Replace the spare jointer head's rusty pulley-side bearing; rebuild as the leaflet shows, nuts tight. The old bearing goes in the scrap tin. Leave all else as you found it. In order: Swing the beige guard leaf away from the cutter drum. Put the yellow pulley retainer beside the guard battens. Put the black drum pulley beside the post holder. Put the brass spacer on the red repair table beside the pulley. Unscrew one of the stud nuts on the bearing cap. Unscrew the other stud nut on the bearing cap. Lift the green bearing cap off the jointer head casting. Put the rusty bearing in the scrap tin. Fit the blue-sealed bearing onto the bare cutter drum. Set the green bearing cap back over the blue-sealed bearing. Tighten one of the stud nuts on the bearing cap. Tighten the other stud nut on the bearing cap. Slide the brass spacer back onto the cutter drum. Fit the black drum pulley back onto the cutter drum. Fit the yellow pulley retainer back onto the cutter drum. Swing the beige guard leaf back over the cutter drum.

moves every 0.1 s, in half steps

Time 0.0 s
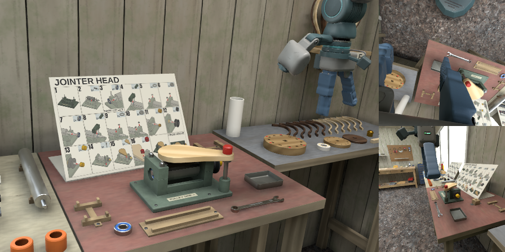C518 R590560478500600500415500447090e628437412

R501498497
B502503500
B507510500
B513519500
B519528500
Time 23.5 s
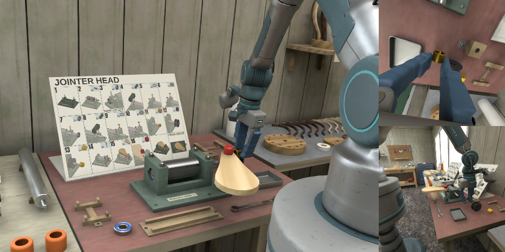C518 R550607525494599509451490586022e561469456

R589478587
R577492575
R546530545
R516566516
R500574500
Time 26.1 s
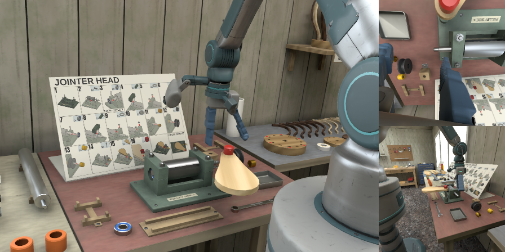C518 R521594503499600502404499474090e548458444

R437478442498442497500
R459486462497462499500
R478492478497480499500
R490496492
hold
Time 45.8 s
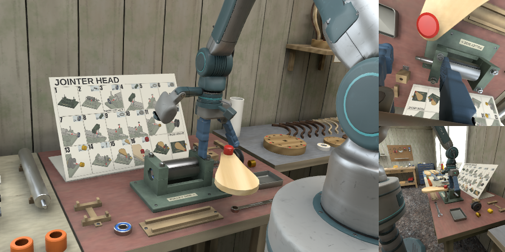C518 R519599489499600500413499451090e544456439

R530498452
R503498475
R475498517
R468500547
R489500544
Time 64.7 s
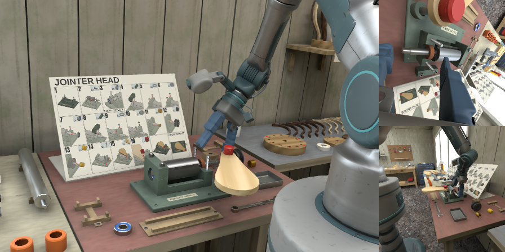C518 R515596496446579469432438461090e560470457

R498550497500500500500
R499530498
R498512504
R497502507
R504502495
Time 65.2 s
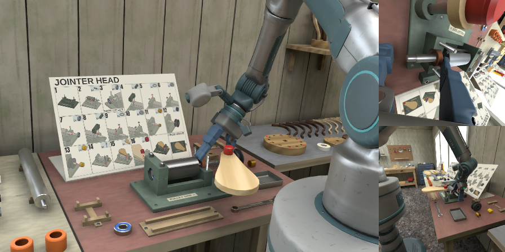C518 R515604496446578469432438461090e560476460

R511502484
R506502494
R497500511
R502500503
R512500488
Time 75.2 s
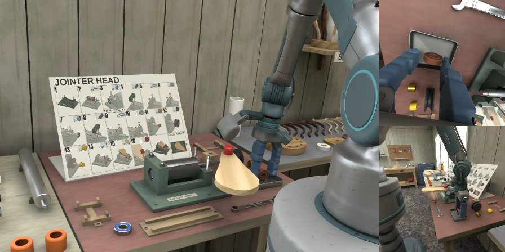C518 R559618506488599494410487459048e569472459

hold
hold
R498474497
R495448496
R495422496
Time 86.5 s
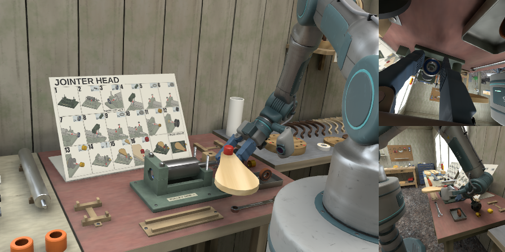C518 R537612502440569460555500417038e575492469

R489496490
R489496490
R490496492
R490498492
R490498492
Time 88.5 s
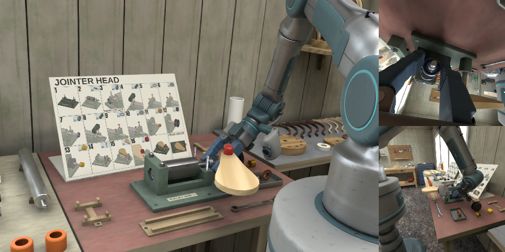C518 R526612496440570460556501417038e568488467

R494498494
hold
hold
R500498496499500498512
hold
hold
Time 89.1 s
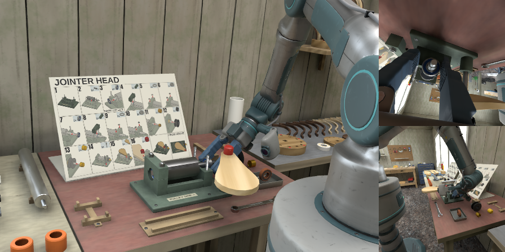C518 R525612495441570460556500417050e568488467

R499498498
R503496501
R516494504
R526490508503500493500
R523488512509500476500
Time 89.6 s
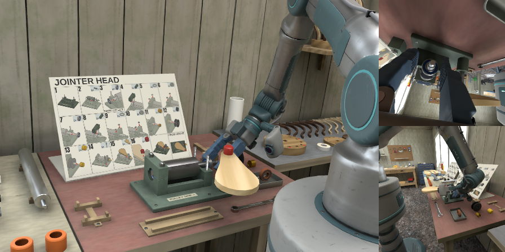C518 R529611497444573461556499417050e569487467

R514486512514502457500
R506486510517502446500
R505486509516502441500
R504486511518502440500
R501488509518500448471
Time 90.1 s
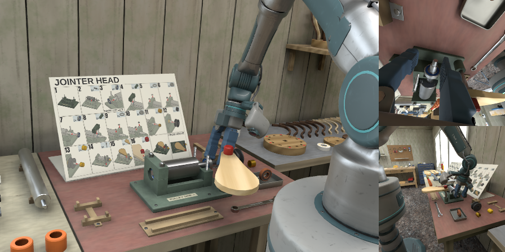C518 R531608500486595474550484415050e556474458

R491492501512500470500
R487498494506500487500
R491498493
hold
hold
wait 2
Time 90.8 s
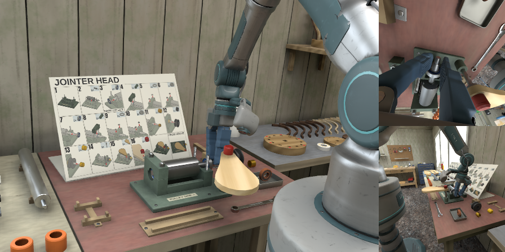C518 R529608500495597478549483414021e550471455

R494498494
R489498490
R486498488
R484498489
R485498490
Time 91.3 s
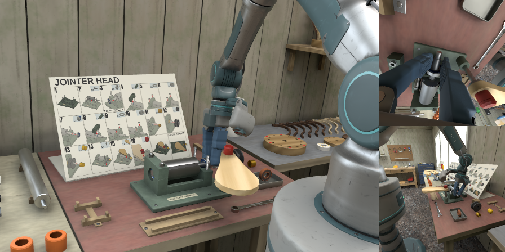C518 R527608498495597478549483414021e548471454

R485498490
R481498488
R476498484
R483498487
R489496490
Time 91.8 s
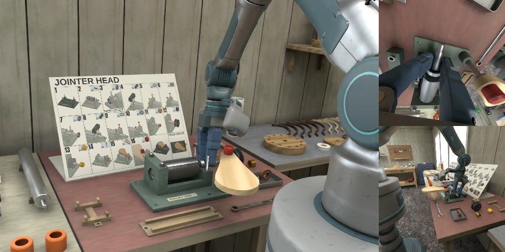C518 R523608496495597478548483414021e546471453

hold
hold
R501496497
R507494500
R513494506
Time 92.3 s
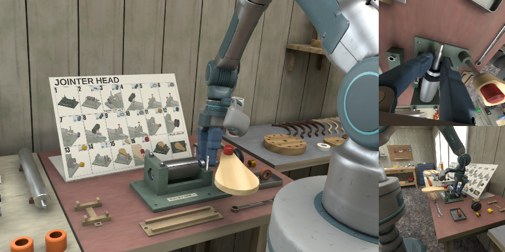C518 R523608496495597478549483414021e546470453

R516492507
R511470503
R501444502
R486430504501500497500
R467432508499498494500
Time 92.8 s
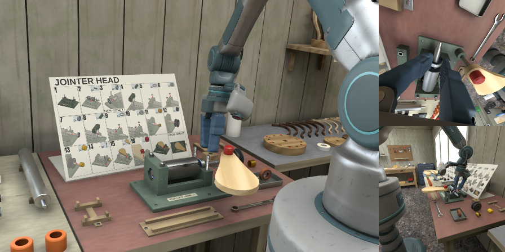C518 R523596498496597478549482414021e548465450

R433456524499498487500
R404484539500496481519
R394506540499496479500
R403518537500496481500
R439542522501498490500
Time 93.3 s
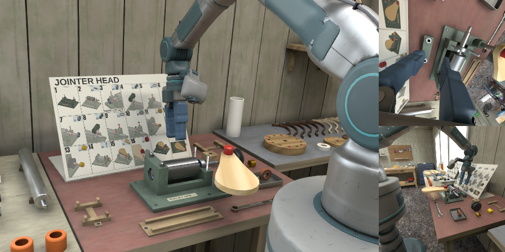C518 R499595508513597477548474416040e532479452

R475564508
R497562499
R501546497
R500524500
R502508499502500499500
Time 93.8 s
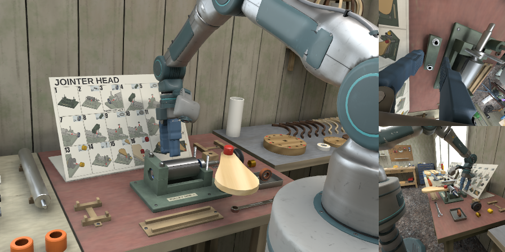C518 R498608509513597477548474416040e528489455

hold
R501496497
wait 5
R502498499
hold
hold
hold
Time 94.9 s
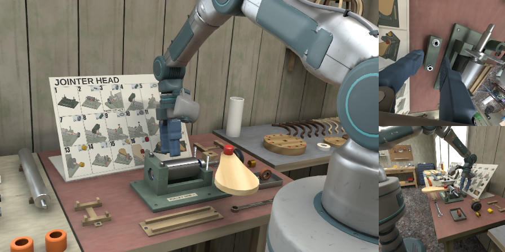C518 R498608509513597478548474416040e528489455

R502514499498500501500
R502532499
R502536499
R502528499501500502500
R500518500
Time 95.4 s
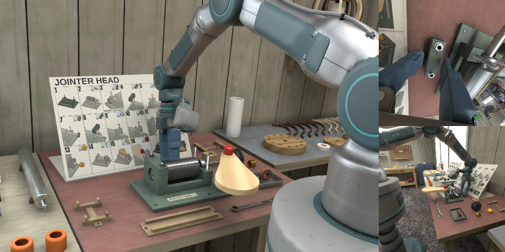C518 R498616509513597477548474416040e527495457

R499512503
hold
hold
hold
R501500497500500500470
hold
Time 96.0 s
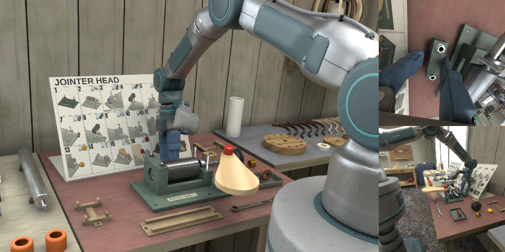C518 R498617510513596477548474416039e527496458

hold
hold
hold
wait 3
R502478499
R502458499
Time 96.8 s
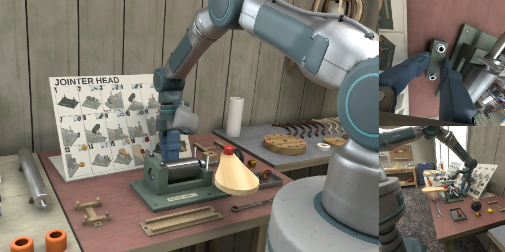C518 R498616510513596477548473416027e527496458

R502442499
R501436497
R500436500
R501438497
R501440497
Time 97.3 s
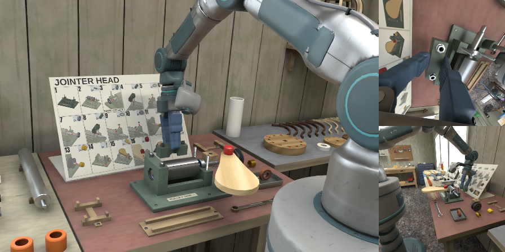C518 R498601510513597477548474416027e529486454

R501440497
R502442499500504500500
R504446495500508500500
R508460493500516500500
R510474489500526500500
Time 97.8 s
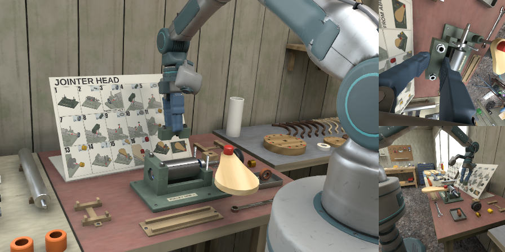C518 R498588509511597476542474413027e532478451

R511488487500530500500
R512492488501530502500
R513496487500530500500
R511494487500530500500
R511494487500530500500
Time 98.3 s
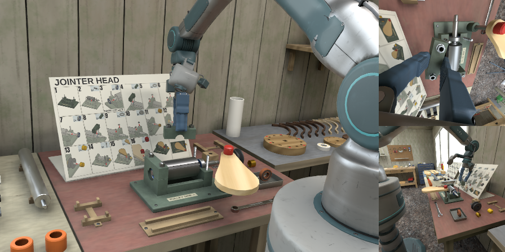C518 R501587506504597474515474405027e535473450

R512494486500530500500
R512494488501530502500
R510494489501528502500
R511496487500528500500
R511496487500530500500
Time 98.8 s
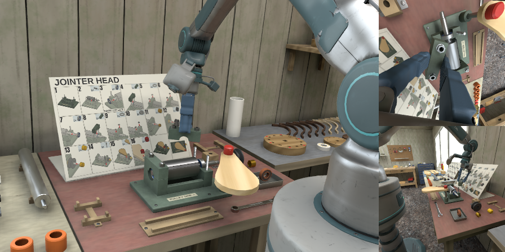C518 R504587503497597474488474404027e539469449

R512494488500530500500
R513494487500530500500
R512494488500530500500
R512494488500530500500
R512496488500530500500
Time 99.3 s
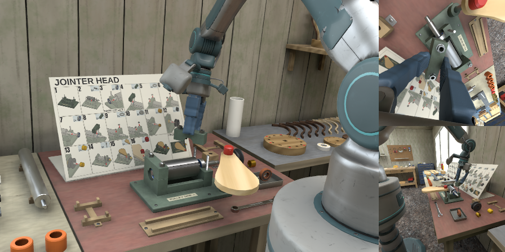C518 R507587500489596476461474412027e543464447

R512496488500530500500
R511494487500530500500
R511494487500530500500
R510494489500530500500
R512496488500528500500
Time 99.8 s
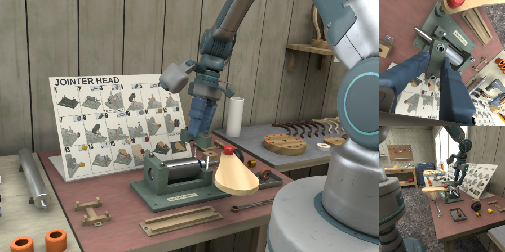C518 R510587498483596480438474427027e547460445

R512496488500528500500
R512494488500530500500
R512494488500530500500
R512496488502528499500
R508502490502522499500
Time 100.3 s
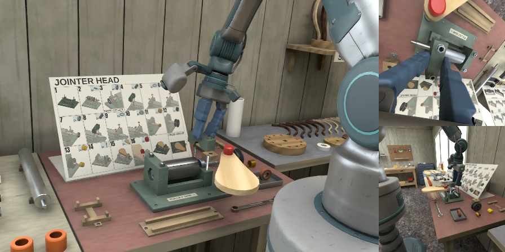C518 R513587495478596485420474446027e550456442

R505508492500514500500
R502506496500506500500
R502500499500502500500
hold
hold
R501494497
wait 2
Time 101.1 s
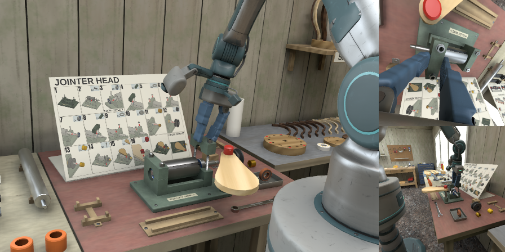C518 R514589494477596487416474452027e550456442

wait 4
R500498496
R499502494
R499504494502502499500
R498506497
R499506498
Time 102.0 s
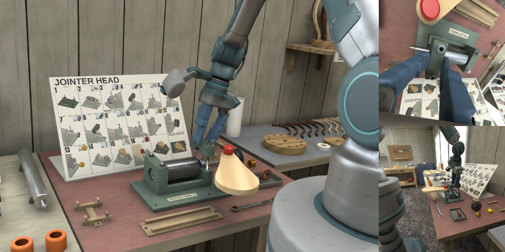C518 R513591494477597487416474453027e550456443

R502506499
R502506499
R502506499
R502506499
R501506497
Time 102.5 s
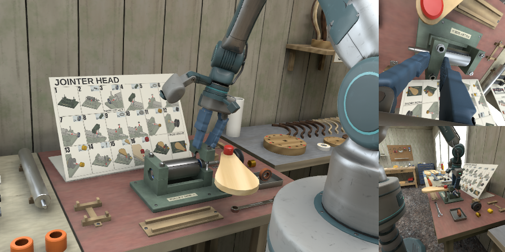C518 R514594494477597487416474453027e549458444

R501506497
R501506497
R500506500
R500506500
R501504497
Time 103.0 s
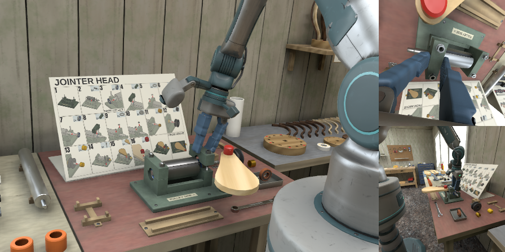C518 R514598494477597487416474453027e549460446

R501504497
R501502497
R501500497
R501502497
R501504497
